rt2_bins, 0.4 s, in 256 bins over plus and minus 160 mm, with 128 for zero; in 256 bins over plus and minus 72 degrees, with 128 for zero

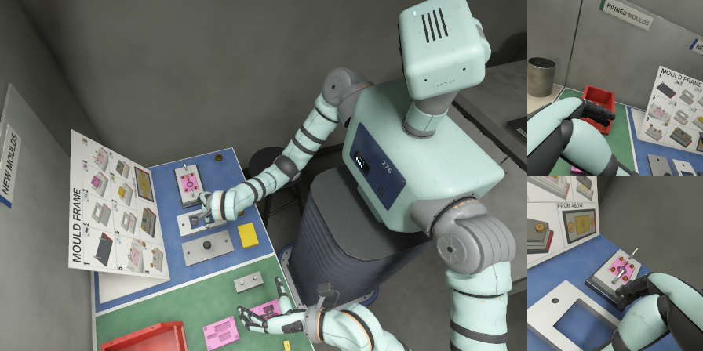R 506 -169 858, 24 1 -97, 2 -100 0, 79, tips 13 -10 103, 17 89 104, 3 74 106. L 438 166 1028, 21 -87 -44, -94 -30 15, 81, tips 13 10 103, 18 -89 104, 3 -89 105. Base. Camera 512 307 1682, -23 -54 -81, -94 34 4

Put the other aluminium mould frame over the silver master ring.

0 129 128 124 128 128 128 0 128 128 128 129 128 128 128 131 127 128 128 128 128 128 128 0 128 128 128 128 128 128 128 128 128 128 128 128
